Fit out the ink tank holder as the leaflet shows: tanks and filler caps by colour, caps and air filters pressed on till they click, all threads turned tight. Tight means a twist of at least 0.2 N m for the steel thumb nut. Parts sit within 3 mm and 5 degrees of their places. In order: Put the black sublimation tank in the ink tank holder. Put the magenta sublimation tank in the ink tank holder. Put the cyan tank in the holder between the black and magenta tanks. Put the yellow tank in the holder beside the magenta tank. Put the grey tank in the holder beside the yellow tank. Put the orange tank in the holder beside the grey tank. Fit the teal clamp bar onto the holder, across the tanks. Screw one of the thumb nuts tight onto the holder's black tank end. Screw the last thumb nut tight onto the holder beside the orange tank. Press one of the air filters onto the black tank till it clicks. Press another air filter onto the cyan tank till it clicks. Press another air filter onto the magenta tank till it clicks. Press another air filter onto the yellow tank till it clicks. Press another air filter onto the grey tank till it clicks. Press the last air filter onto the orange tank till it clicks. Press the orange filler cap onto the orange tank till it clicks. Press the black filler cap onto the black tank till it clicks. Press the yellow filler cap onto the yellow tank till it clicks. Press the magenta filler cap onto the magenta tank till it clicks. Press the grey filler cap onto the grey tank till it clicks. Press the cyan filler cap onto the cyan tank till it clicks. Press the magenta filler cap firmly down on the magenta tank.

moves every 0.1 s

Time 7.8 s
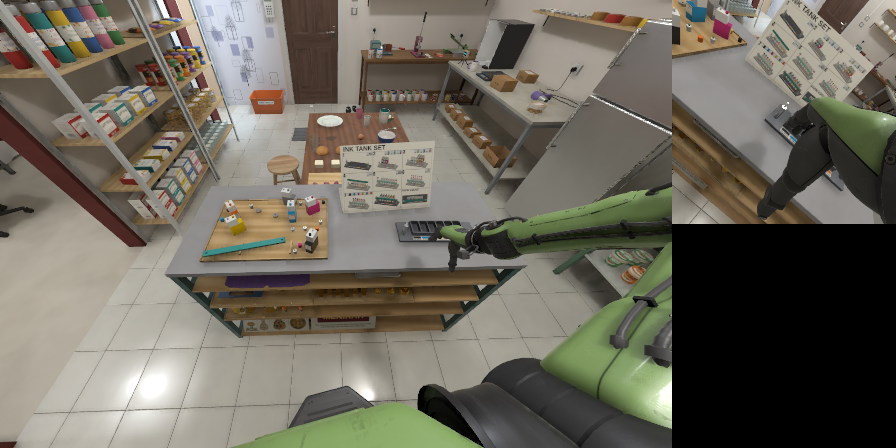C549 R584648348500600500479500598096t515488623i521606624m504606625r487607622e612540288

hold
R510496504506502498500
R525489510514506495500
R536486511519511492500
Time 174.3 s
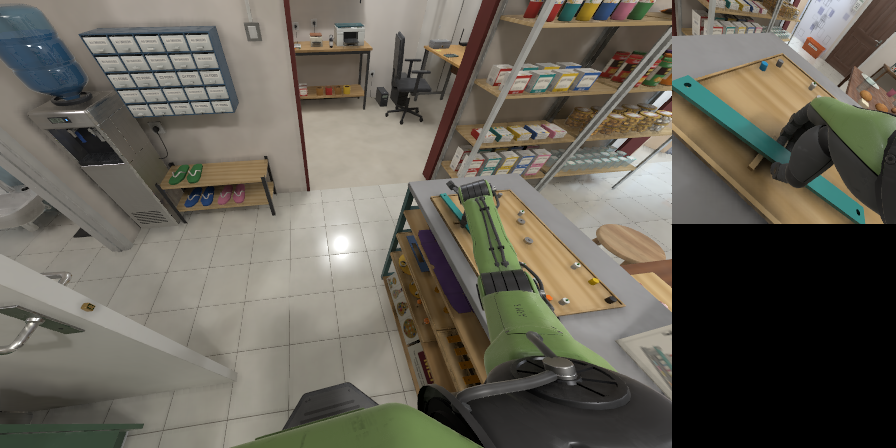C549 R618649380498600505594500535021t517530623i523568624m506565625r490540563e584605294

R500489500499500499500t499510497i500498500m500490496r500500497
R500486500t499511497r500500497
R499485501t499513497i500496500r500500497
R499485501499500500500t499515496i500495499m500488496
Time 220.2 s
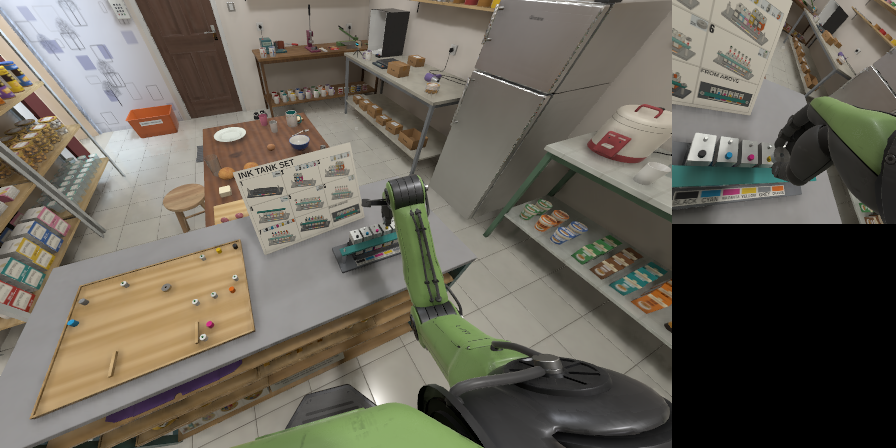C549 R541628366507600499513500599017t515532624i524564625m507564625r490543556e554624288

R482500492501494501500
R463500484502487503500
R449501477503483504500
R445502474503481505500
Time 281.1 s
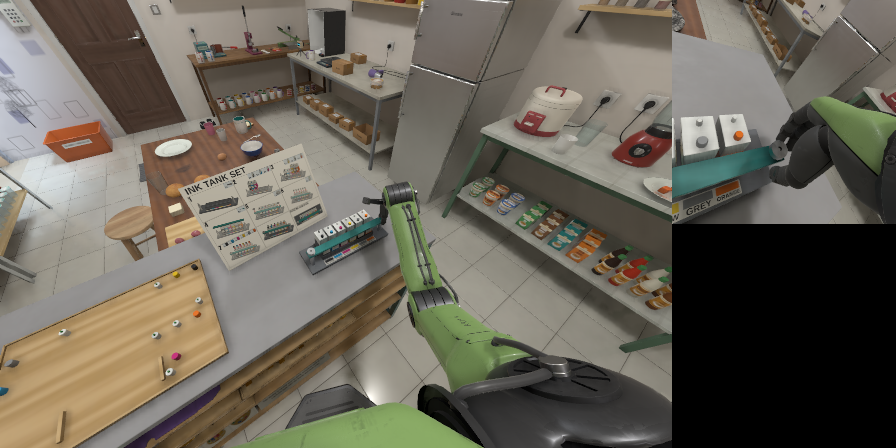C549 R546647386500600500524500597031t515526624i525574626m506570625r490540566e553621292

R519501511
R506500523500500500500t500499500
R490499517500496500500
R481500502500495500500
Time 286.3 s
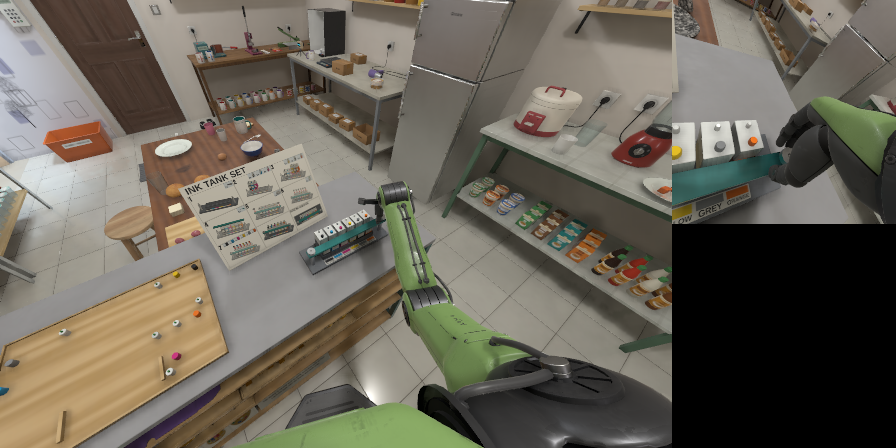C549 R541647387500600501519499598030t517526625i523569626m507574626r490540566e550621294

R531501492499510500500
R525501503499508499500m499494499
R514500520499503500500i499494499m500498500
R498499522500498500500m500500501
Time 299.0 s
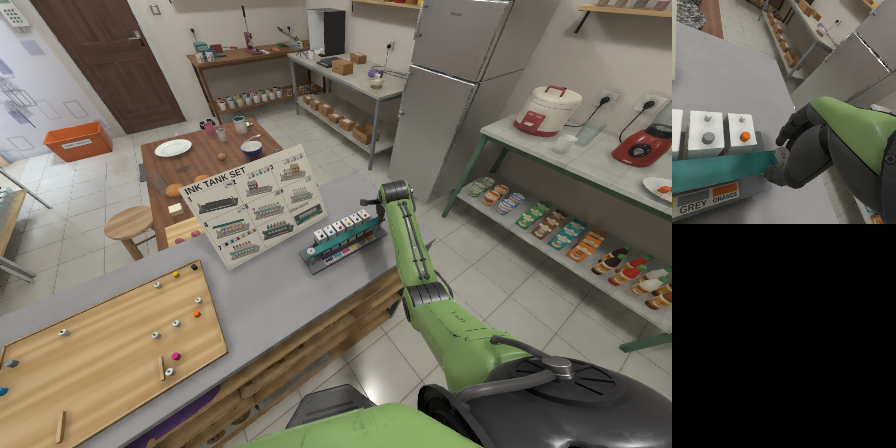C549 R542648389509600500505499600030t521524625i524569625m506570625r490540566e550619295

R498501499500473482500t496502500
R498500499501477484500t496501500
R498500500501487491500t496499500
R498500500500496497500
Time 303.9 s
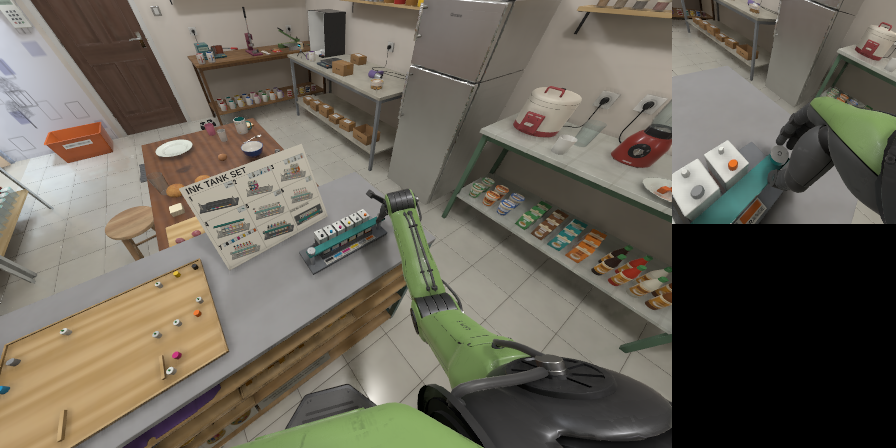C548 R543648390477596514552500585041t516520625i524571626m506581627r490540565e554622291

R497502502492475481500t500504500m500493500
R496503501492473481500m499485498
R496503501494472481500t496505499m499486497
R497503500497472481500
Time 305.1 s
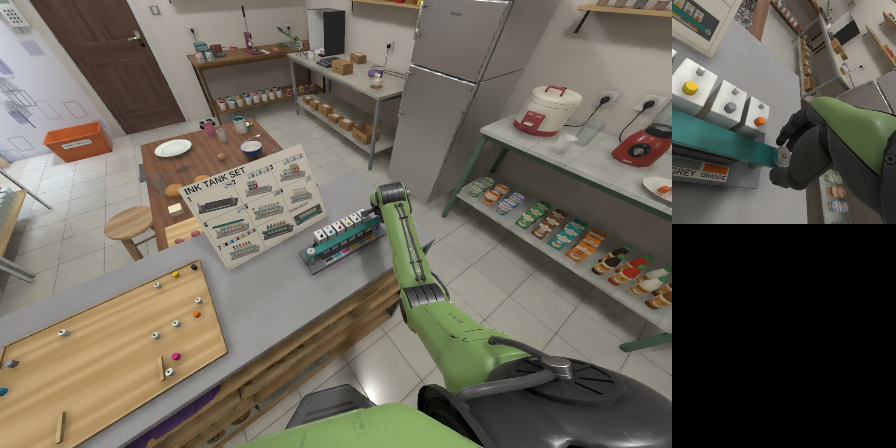C549 R542649390526596505479500598031t515524624i524570626m506570625r490540566e548620295

R499499501
R499499502t500504500i500494499m500496500
Rt500505500
Ri500494500m500495500
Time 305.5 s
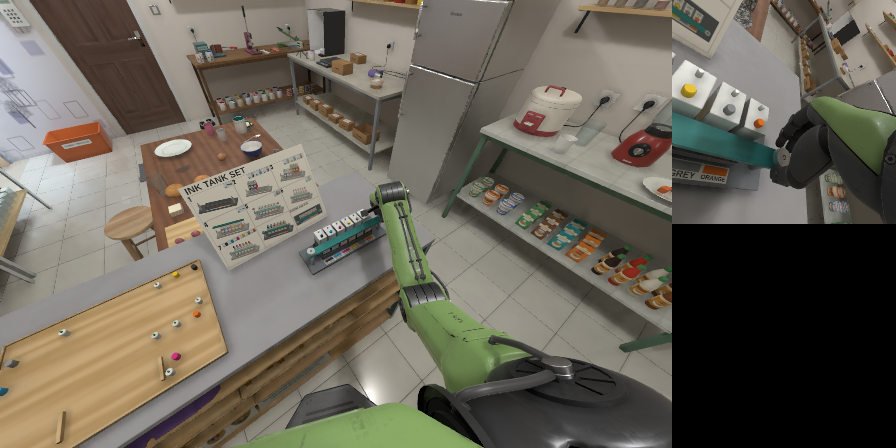C549 R542649390526596505479501598025t515527624i524566625m506567625r490540566e548620295

Rt500504500i500496500m500495500
Rt500499500i500496500
Ri500495500m501500500
Rt501508498i500497499m500497498
Rt502525492i498490496m499489495r500500497
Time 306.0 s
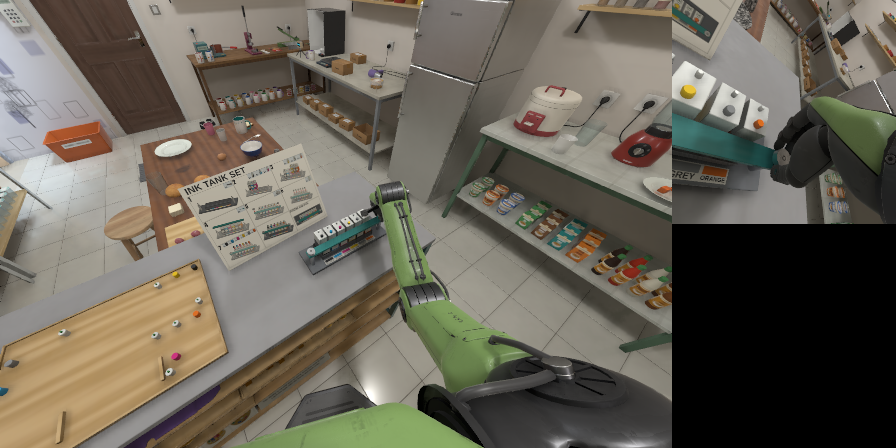C549 R542649390526596505479500598019t515528624i524561625m506563625r490540566e548620295

Rt503532488i497487494m499486494
Ri498486495r500500497
R501499501500501501500i498486495m500486494r500500497
R502499501500508505500r500500497
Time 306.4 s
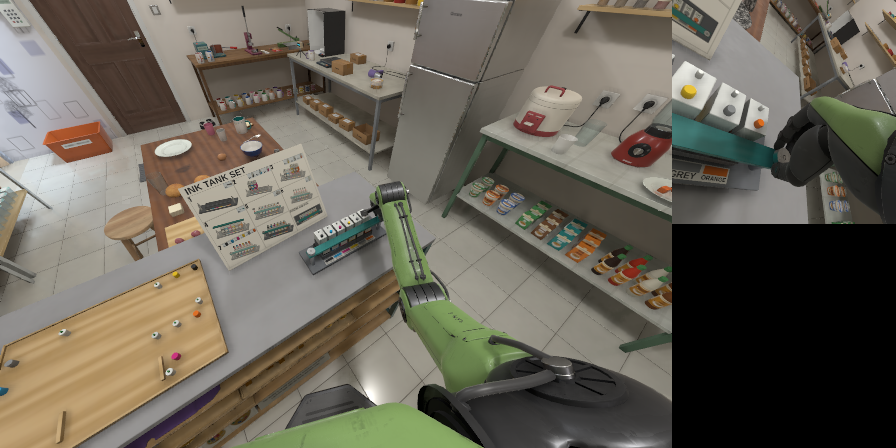C549 R542649390525597505480500598016t515530624i524560625m507563624r490540562e548620295

R502499501499515510500t503530488m499485494r500500497
R503499501499518512500t504534485i497484494m498483493r500500497
R504500501500519512500t506538482i497483493m498481491
R504500501500519512500t508540479i497483492m499480490r500501497
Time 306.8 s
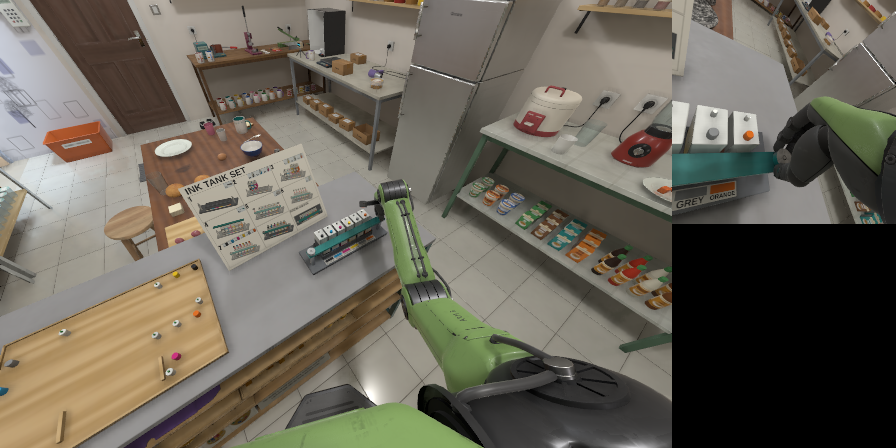C549 R542649390508600500506500600015t511531624i525558624m506562624r490540558e549619296

R504500500501519512500
R504500500502519513500t510540480
R503500499503519513500t510534485i495487495m495483493r500501499
R502501499504518513500t511531487i495489495m495485494
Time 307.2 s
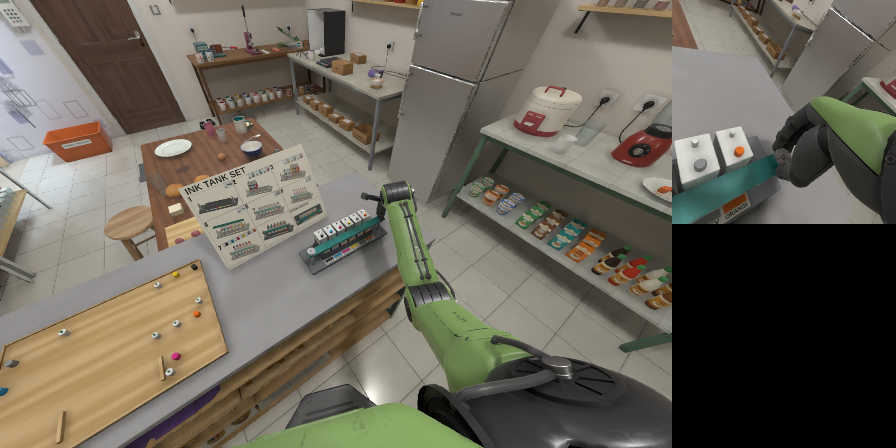C549 R542648390490599504533500594014t507531623i525558625m508563624r490542556e551619295

R503502499505518513500t514535484i495487494m496482492r499501499
R505502498506518513500t518538481i496484492m498481491
R504502498506516513500t520540480i497481492m498481491r500501500
R501502499504510508500i497480491
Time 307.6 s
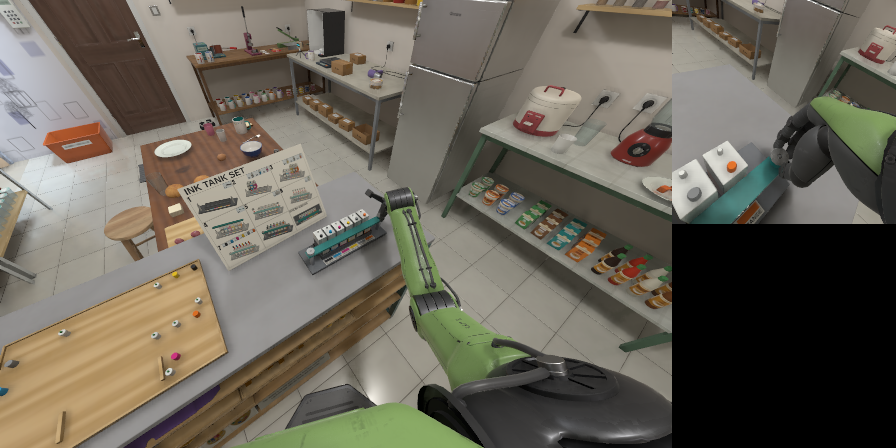C549 R543649390476596516554500584010t506534622i526560625m507557622r490543556e553622292

R498501501502504504500t520538480i495479490m500488495
Rt520537480i493478489
hold
R496501501t517529488i498481493m499491497
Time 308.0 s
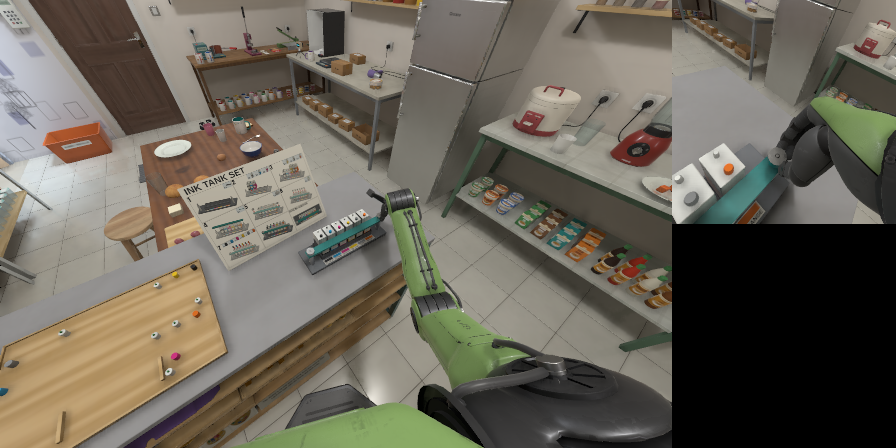C549 R543648390475595517556500583009t507534622i520561625m506555621r490543556e553622291

Rt505510497i502493498m500498499
Rt498499500i503501501m501503501
Rt498498500i501502500m501504501
Rt499497500i501503500m501506501
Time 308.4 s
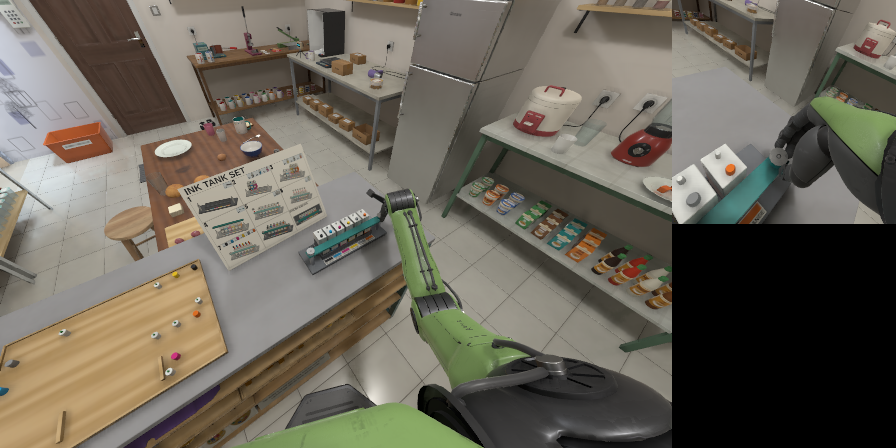C549 R543648390474595517556500583014t505532622i523564626m507558622r490543556e554622290

Rt501496500i501504500m500505501
Rt506490501i501507500m500511502r500498504
R497501501t510490502i500504500m499512503r500499505
R499501500t513492502m499511502r500499505
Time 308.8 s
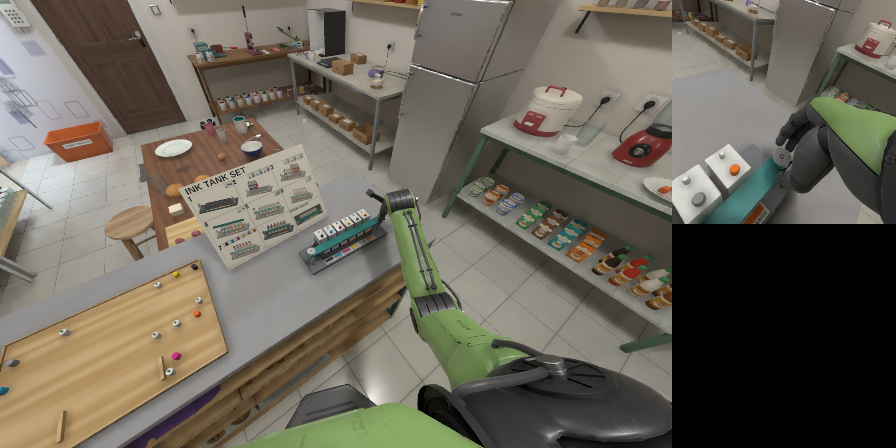C549 R543649390474595517556500583033t506522623i524570626m507571625r490542560e554622291

Rt515496502m500502501r500499505
R500498500500500500500t515498501i500502500m500499500r500499505
R500485500500500499500t514499501r500499504
R499471500500500498500t513502500
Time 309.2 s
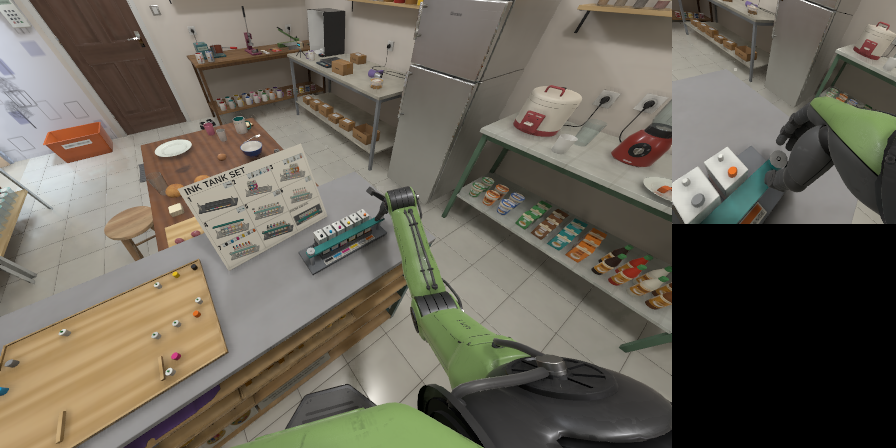C549 R543644390475595517556500583038t521518625i524571626m506571625r490541565e554622291

R492464500499495496500t500503500
R484464500499489494500t494503500
R479467500499487494500t493503500
R479472499499489496500
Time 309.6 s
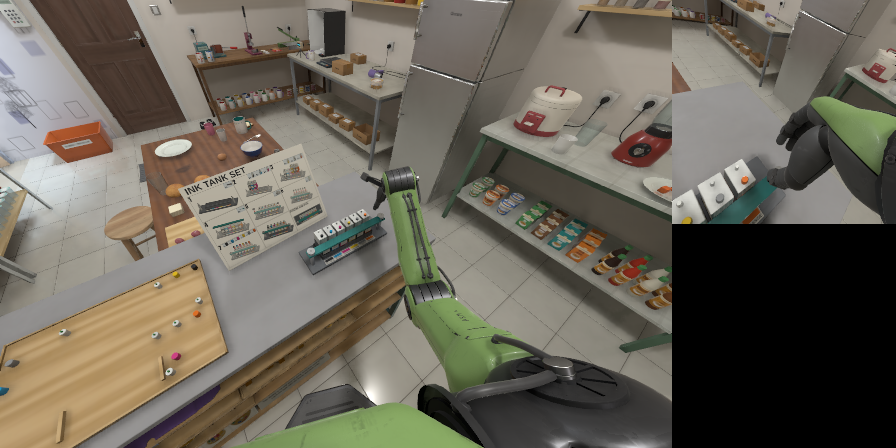C549 R537630390480597513544497590035t516522625i524572626m506571625r490540566e551619296

R486484500500494498500t498501500
R495494500
R499499500500499500500
hold
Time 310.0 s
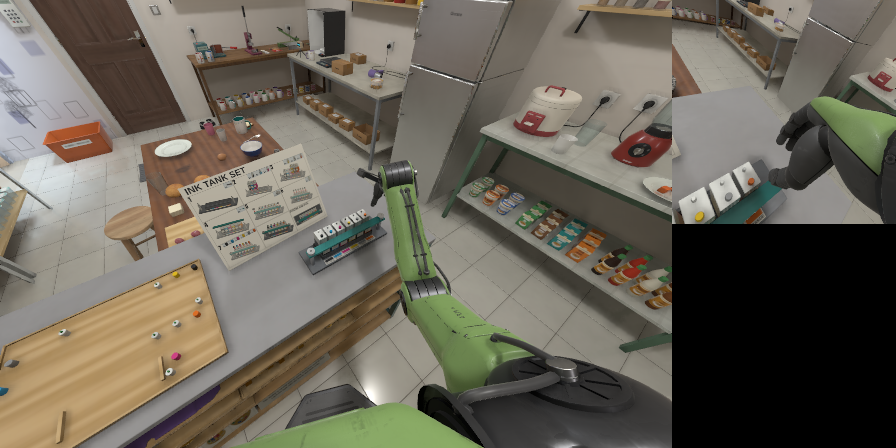C549 R535627389481597512540496591034t515522625i524572626m506571625r490540566e549617298

R499501500
hold
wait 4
Rt500499500i500501500m500499500
Rt499492501i498510502m499492496
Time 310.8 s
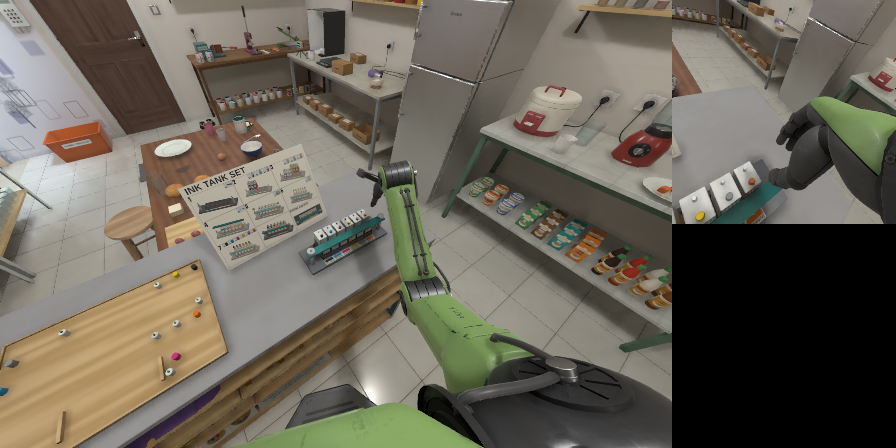C549 R535628389481597512540496592034t515522625i524572626m506571625r490540566e549617298

Rt500480501i496522501m499478479
Rt500471499i496529499m500473459
Rt500474497i494523496m500482460
R500500500t500484497m500495475
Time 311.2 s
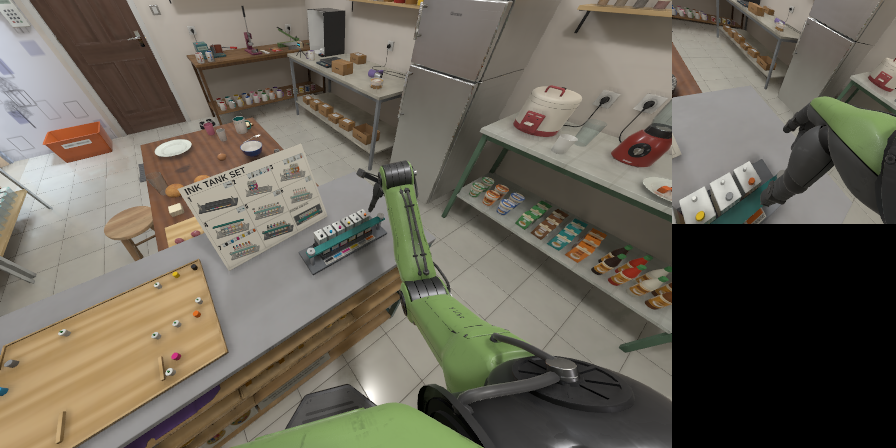C549 R535628389481597512540496592063t515495625i519602625m505543586r490540566e549617298

Ri496504498m501500489
hold
Rm501500497
hold
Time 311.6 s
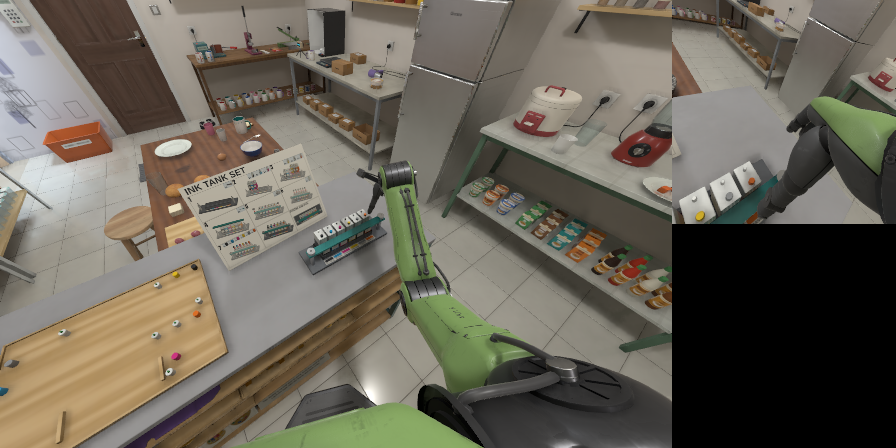C549 R535628389481597512540496592070t515488623i515602625m506543575r490540566e549618298

R499500500i500503499 B500500508
B500500519
B500500525
B500500516
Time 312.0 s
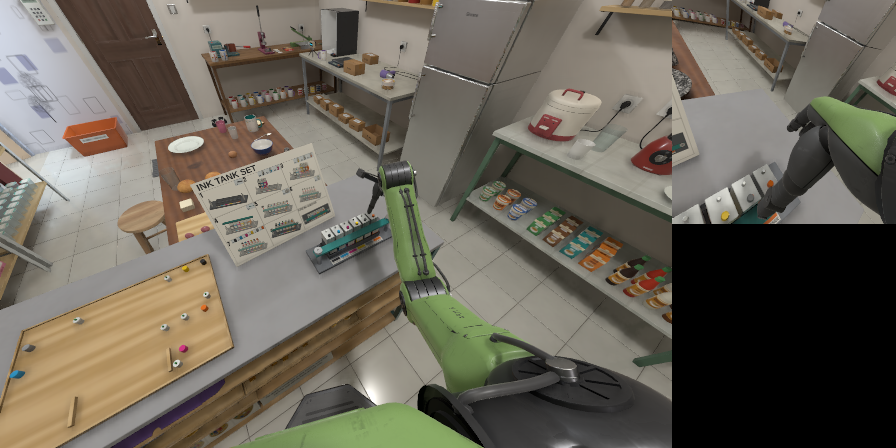C549 R534628390481597512540497592071t515488623i515604624m506543574r490540566e548618298

B495500505
B484500499
B470500499
B457500500
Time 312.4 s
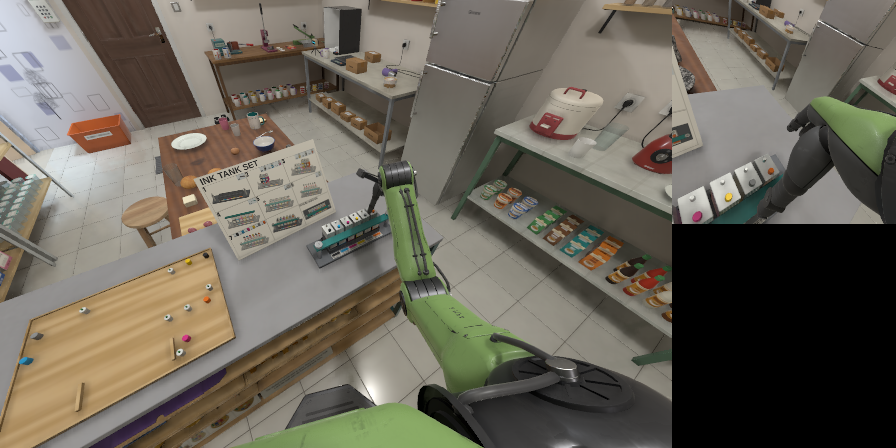C549 R534628389481597512540497592071t515488623i515604624m506543574r490540566e548617299

R500497496 B447500500
B441500500
B437500500
B436500501
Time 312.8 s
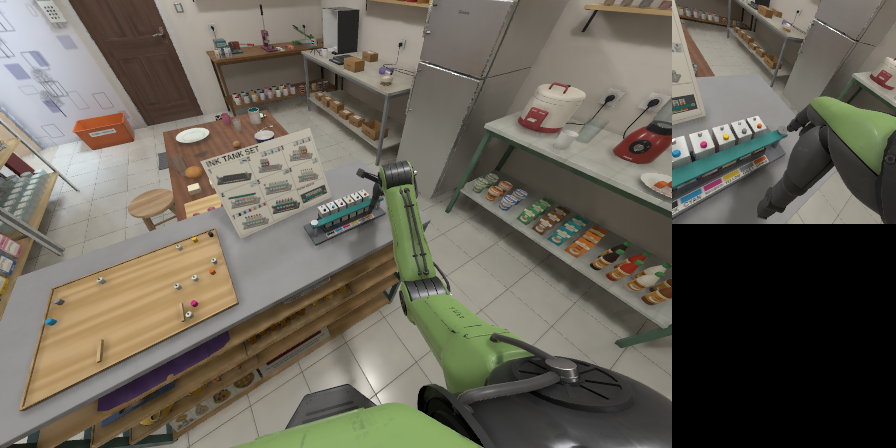C549 R535628390481597512540497592071t515488623i515604624m506543574r490540566e548617301

B438500501
B445500500
B455500500
B466500500
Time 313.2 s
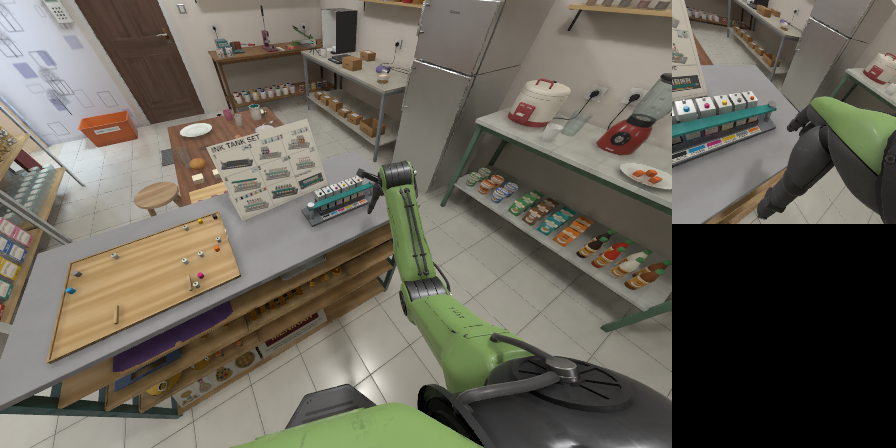C548 R534627390481597513540496592071t515488623i515604624m506543574r490540566e548618301

B479500500
B492500502
B499500508
B501500519
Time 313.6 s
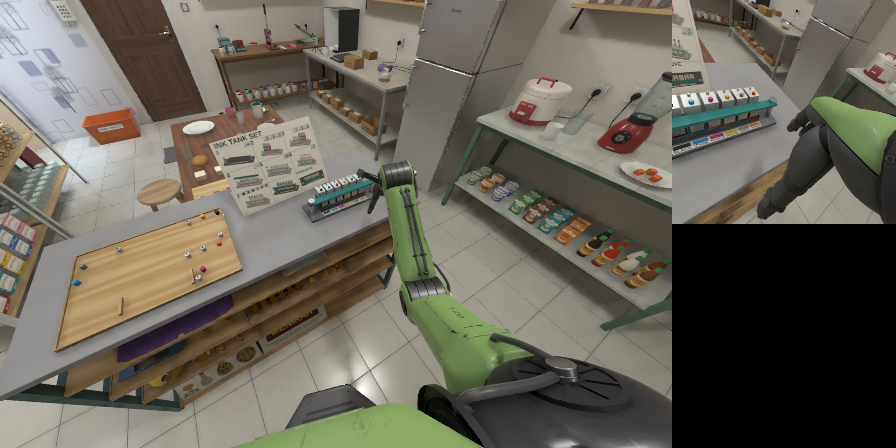C549 R535628390481597512540496592071t515488623i515604624m507543574r490540566e549618297

B501500531
R498499499 B500500542
B500500552
B500500561
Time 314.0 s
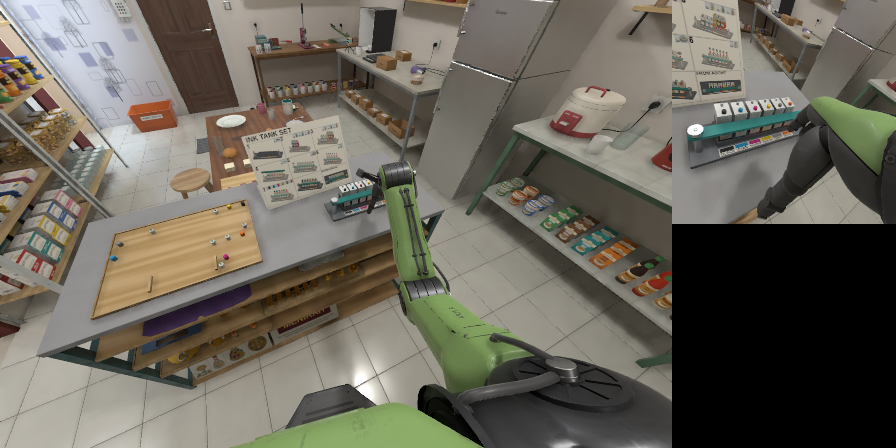C549 R534628390480597512540497592071t515488623i515604624m507543574r490540566e550618297

R499500501 B500500569
B500500574
B500500578
B500500580
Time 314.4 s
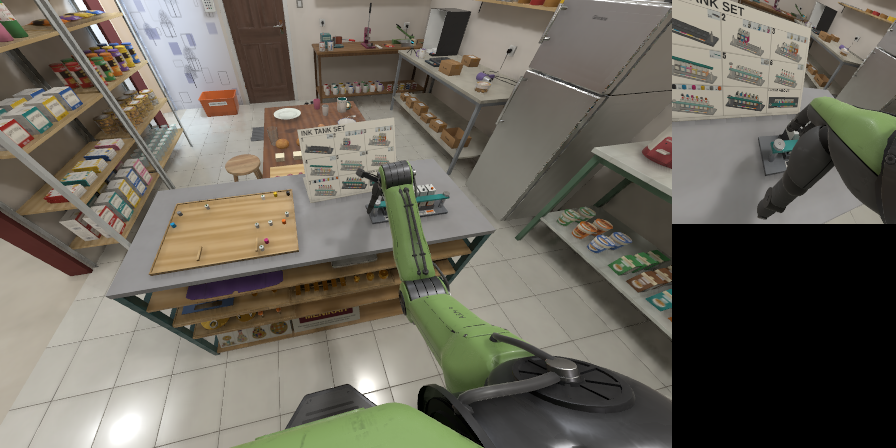C549 R534628390480597512540497592071t515488623i515604624m507543574r490540566e551617296

B500500581
B500500579
B500500576
B500500571
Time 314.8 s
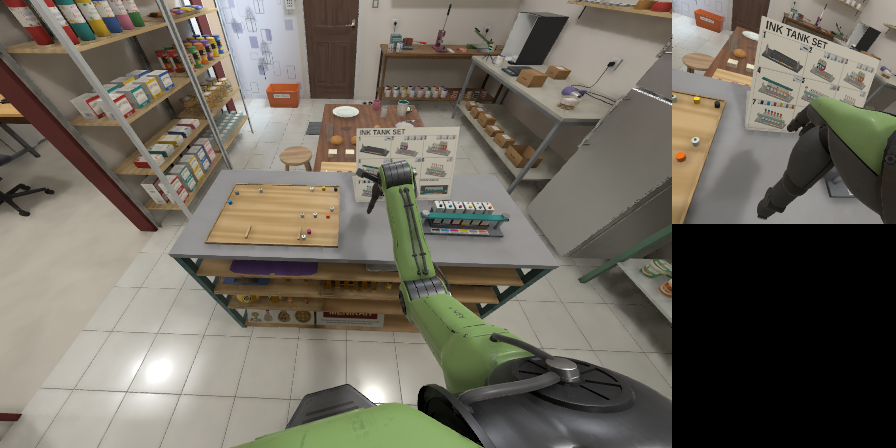C549 R534628390480597512540497592071t515488623i515604624m507543574r490540566e550617296

B500500564
B500500555
B500500545
B500500535
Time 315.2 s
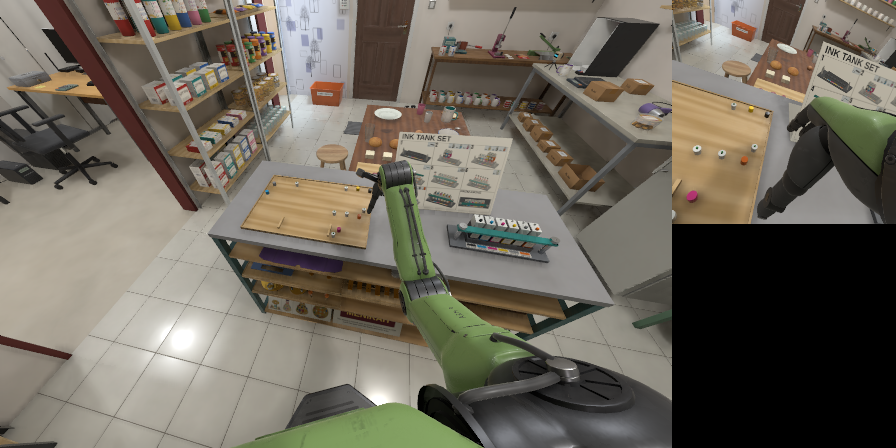C549 R534628390481597512540497592071t515488623i515604624m507543574r490540566e548617298

R501500499 B500500524
B500500512
R501500500
hold
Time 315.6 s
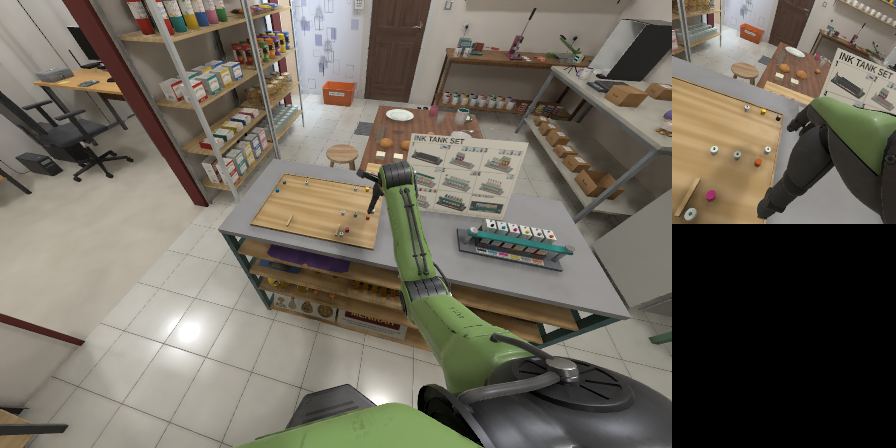C549 R535628390481597512540497592071t515488623i515604624m507543574r490540566e549618298

hold
hold
hold
hold
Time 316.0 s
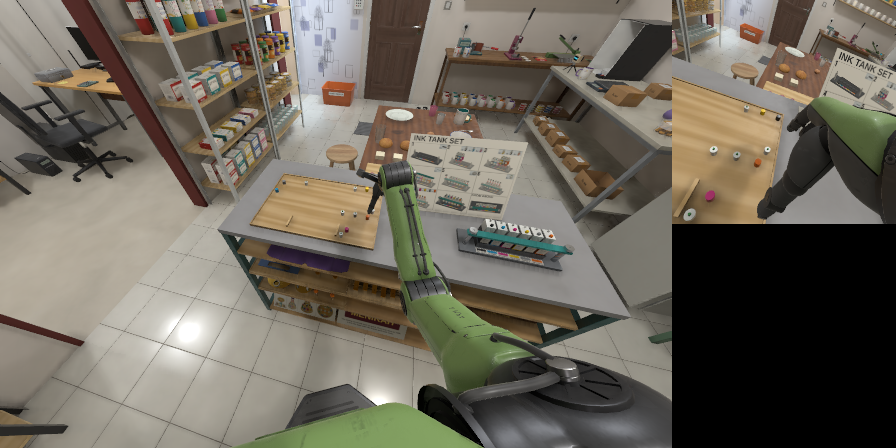C549 R535628390481597512540497592071t515488623i515604624m507543574r490540566e549617298

R483511497498490497500t500513501i500492501
R465524493497480494500t500517501i500488501
R452534489496473491500t500515501i500489500
R448537487497470490500t500513500i500494499
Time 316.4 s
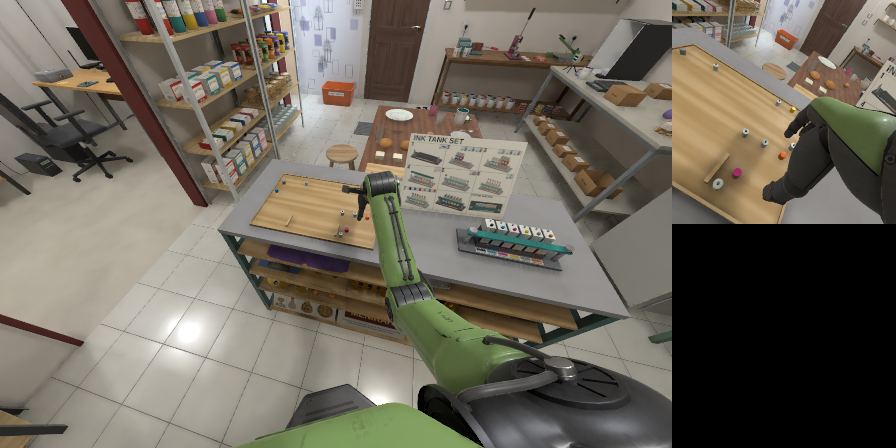C549 R520638386488599503511498599047t515504624i515591626m507543574r490540566e541620295

R450539486498469489500t500514500i500492499
R457538487500471490500t500513500i500488500
R475534492500482493500t500511500i500488500
R492529496t500508500i500488500
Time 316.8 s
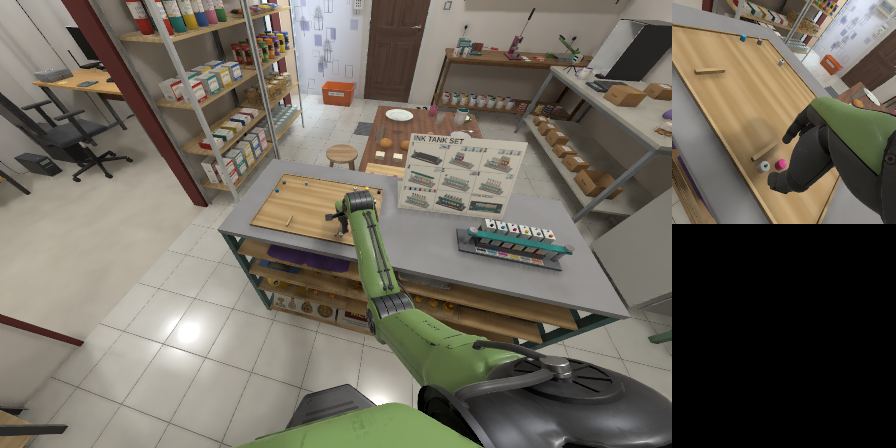C549 R507652382500600500478500598028t515518624i515579625m507543574r490540566e531623290

R500517499t500501500i500496500
R500506500t501515497i501483497m500500498r500500498
Rt500499500i500498500m499500500r500500501
Rt501514497i501484497m500500499r500500499
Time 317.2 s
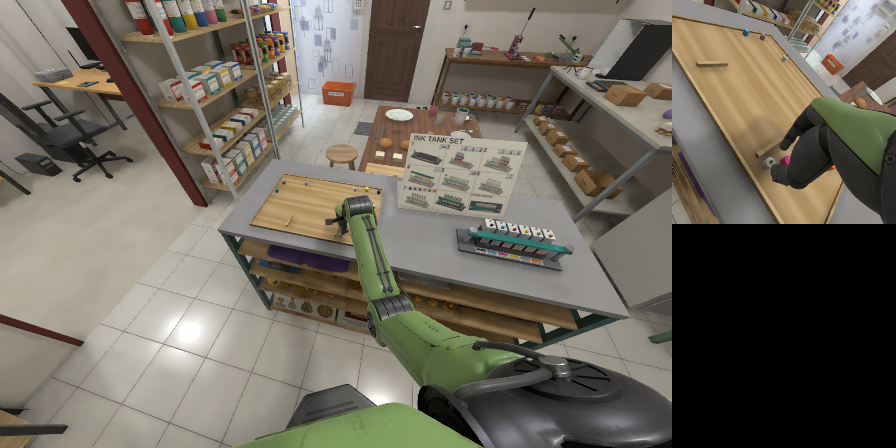C549 R507657382500600500478500597013t515527623i516567625m506543573r490540566e530623289

Rt499495501i499504501m500500501r500500501
R500500500t500496501
hold
hold
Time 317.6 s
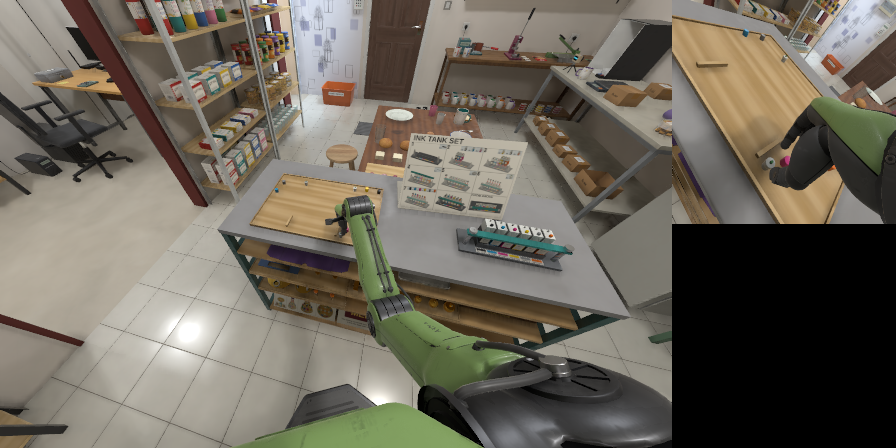C549 R506656382500600500478500598017t515524624i515569625m506543574r490540566e530623289

hold
R499507501t500504500i500496500
R498514501i500497500
R498517500t500507499i501494499m500500497r500500497
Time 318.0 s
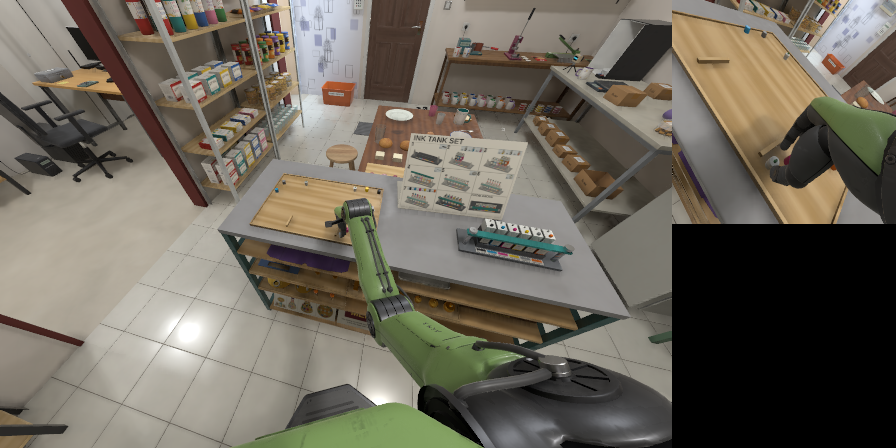C549 R506659382500600500478500597014t515526624i515567625m506543574r490540566e530623289

R499516500t500506500i500494500m500500501r500499500
R500510500501500500500t500501500i500498500m500500501r500500501
Rt500504499i500496499m500501500r500501500
Rt500503500i501496500m500501500r500500501
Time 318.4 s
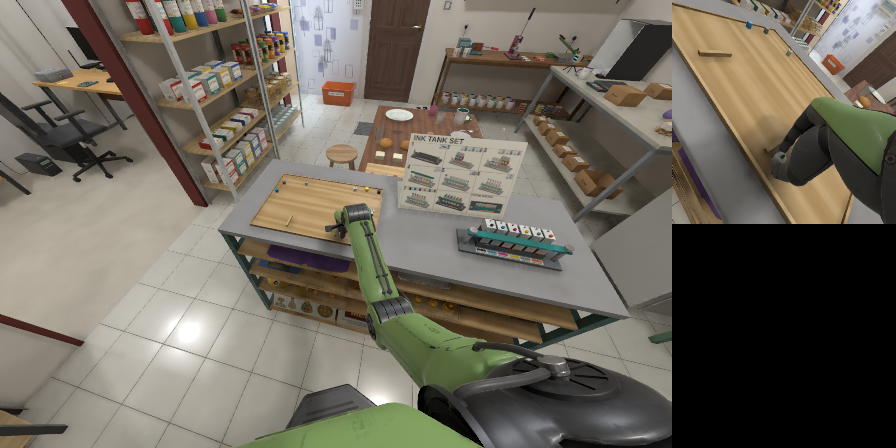C549 R506664382500600500478500597006t515532624i516562625m506544573r490541565e530624288

Ri500497501m500500501
Rt500498501i500502501
R500498500t500502499i500498499m500500499r500500499
R500486500t500504499i500496498m500500497r500500497
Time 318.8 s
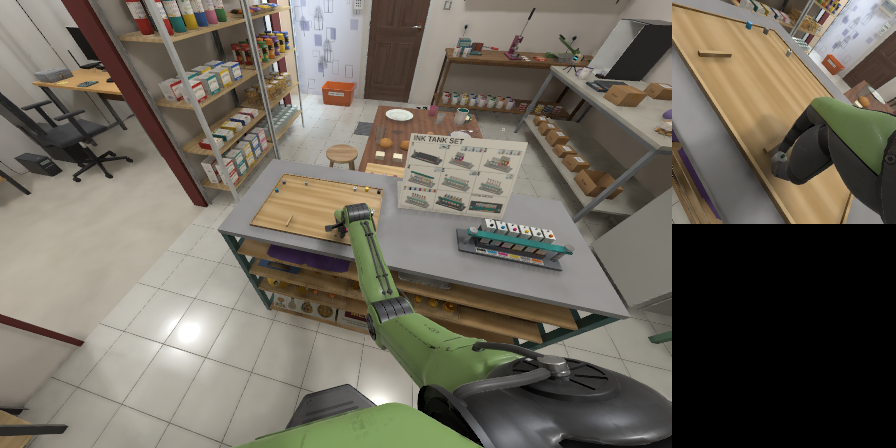C549 R506663382500600500478500597005t515532624i516561625m507544574r490540566e530624288

R500474500t501508498i501493498
R500479500t500507499m500500497r500500497
R500492500m500500497r500500497
Rm500500497r500500497
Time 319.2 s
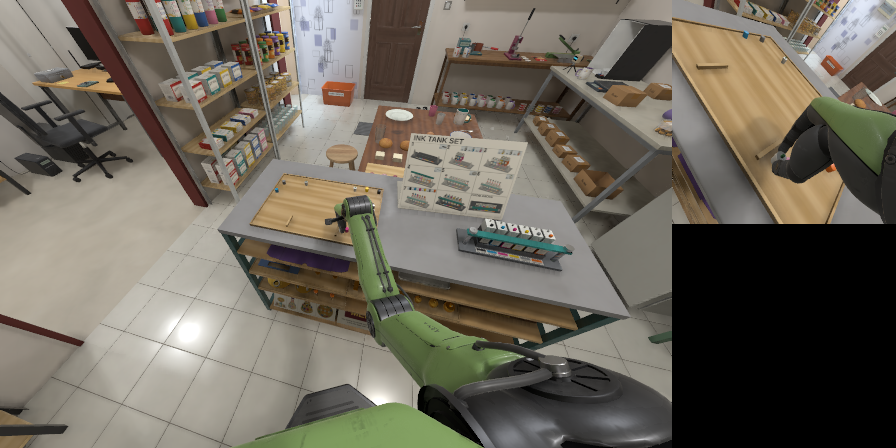C549 R506656382500600500478500597003t515534624i516560625m507544570r490540562e530623289

Rm500500497r500500497
R503498500499501500500m500500497r500501498
R518489503496506499500
R536479508493512499500
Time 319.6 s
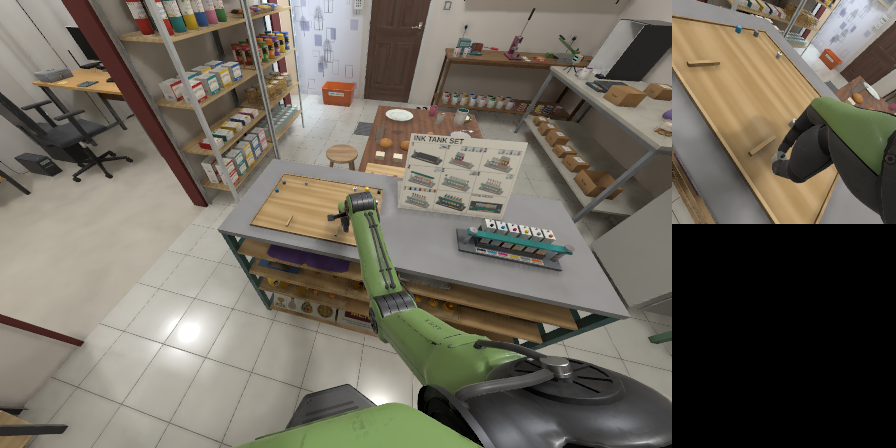C549 R509655382500600498481502598003t515534624i516560625m507544567r490541559e532622291

R550475510493516498500t501506498m500501499r500501499
R557478509493518497500
R560479507493518496500
R561478506494518496500
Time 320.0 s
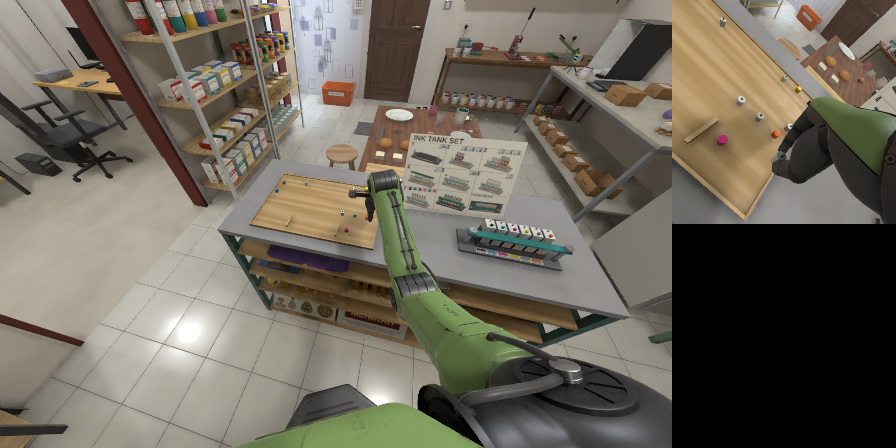C549 R531645386502599487506512599003t515534624i516560625m507545566r490542558e543616299

R561479504496518496500
R561480503497519496500
R562479502498519496500
R562478501498519496500
